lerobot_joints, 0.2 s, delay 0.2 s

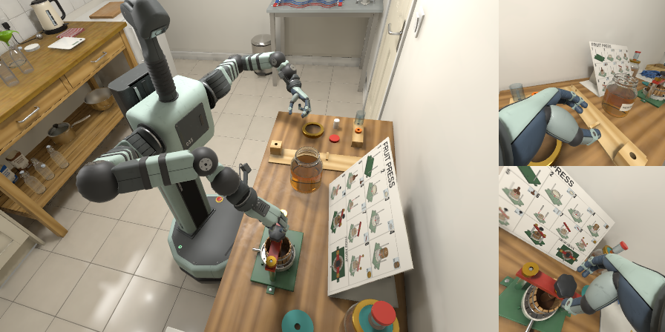R joints 134 41 58 106 54 -1 -27, 547 -172 207, 1 11 -99, 100 8 2, 52, tips 12 7 104, 21 71 106, 5 72 105, -8 35 48. L joints 120 119 72 118 52 -29 -50, 360 362 150, 9 -82 -56, -99 -11 0, 41, tips 13 -12 105, 20 -66 105, 5 -66 105, -8 -34 55. Torso joints 666. Base. Camera 774 -509 894, -43 52 -74, 84 54 -10
{"right_j1.pos": 134.3, "right_j2.pos": 40.7, "right_j3.pos": 57.5, "right_j4.pos": 106.2, "right_j5.pos": 54.3, "right_j6.pos": -0.8, "right_j7.pos": -26.6, "right_grip.pos": 64, "right_thumb_x.pos": 12.0, "right_thumb_y.pos": 7.1, "right_thumb_z.pos": 104.4, "right_index_x.pos": 20.6, "right_index_y.pos": 71.2, "right_index_z.pos": 105.5, "right_middle_x.pos": 5.1, "right_middle_y.pos": 71.7, "right_middle_z.pos": 105.1, "right_ring_x.pos": -8.2, "right_ring_y.pos": 35.4, "right_ring_z.pos": 47.9, "left_j1.pos": 120.2, "left_j2.pos": 118.9, "left_j3.pos": 72.4, "left_j4.pos": 118.4, "left_j5.pos": 51.8, "left_j6.pos": -29.2, "left_j7.pos": -49.9, "left_grip.pos": 51, "left_thumb_x.pos": 12.8, "left_thumb_y.pos": -12.4, "left_thumb_z.pos": 104.7, "left_index_x.pos": 20.3, "left_index_y.pos": -66.3, "left_index_z.pos": 105.5, "left_middle_x.pos": 4.9, "left_middle_y.pos": -66.0, "left_middle_z.pos": 105.2, "left_ring_x.pos": -8.1, "left_ring_y.pos": -34.0, "left_ring_z.pos": 55.3, "t1.pos": 665.5, "forward.pos": 0.0, "left.pos": 0.0, "turn_left.pos": 0.0}

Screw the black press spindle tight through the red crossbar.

{"right_j1.pos": 139.5, "right_j2.pos": 52.0, "right_j3.pos": 60.4, "right_j4.pos": 115.3, "right_j5.pos": 55.5, "right_j6.pos": -1.7, "right_j7.pos": -12.8, "right_grip.pos": 88, "right_thumb_x.pos": 12.5, "right_thumb_y.pos": -1.9, "right_thumb_z.pos": 104.4, "right_index_x.pos": 19.6, "right_index_y.pos": 80.3, "right_index_z.pos": 105.5, "right_middle_x.pos": 5.1, "right_middle_y.pos": 81.8, "right_middle_z.pos": 105.1, "right_ring_x.pos": -8.1, "right_ring_y.pos": 34.0, "right_ring_z.pos": 54.0, "left_j1.pos": 120.2, "left_j2.pos": 118.8, "left_j3.pos": 72.3, "left_j4.pos": 118.3, "left_j5.pos": 51.7, "left_j6.pos": -29.2, "left_j7.pos": -49.9, "left_grip.pos": 51, "left_thumb_x.pos": 13.2, "left_thumb_y.pos": -11.8, "left_thumb_z.pos": 104.7, "left_index_x.pos": 20.2, "left_index_y.pos": -66.7, "left_index_z.pos": 105.4, "left_middle_x.pos": 4.7, "left_middle_y.pos": -66.8, "left_middle_z.pos": 105.2, "left_ring_x.pos": -8.1, "left_ring_y.pos": -33.7, "left_ring_z.pos": 55.1, "t1.pos": 665.5, "forward.pos": 0.0, "left.pos": 0.0, "turn_left.pos": 0.0}
